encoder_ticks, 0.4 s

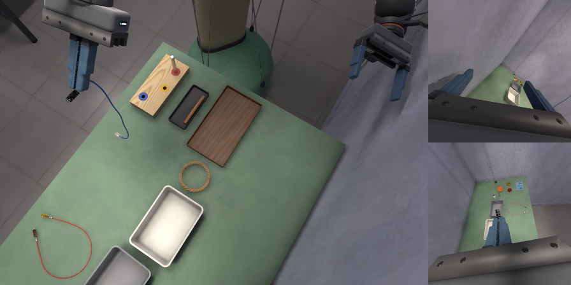R joints 143 -14 141 136 -17 -31 50, 607 -552 561, 56 -53 -63, -69 -72 0, 2. L joints 20 32 -41 122 11 -29 -131, 728 10 376, 76 -64 -8, -57 -73 37, 110. Torso joints 928. Camera 901 -436 997, -27 10 -96, 36 93 -1
3674,1885,3650,3601,1850,1698,2621,2,2279,2417,1581,3430,2175,1722,557,110,928

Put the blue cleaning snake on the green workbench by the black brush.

3616,1889,3634,3659,1867,1600,2625,0,2280,2417,1580,3430,2176,1721,557,110,927
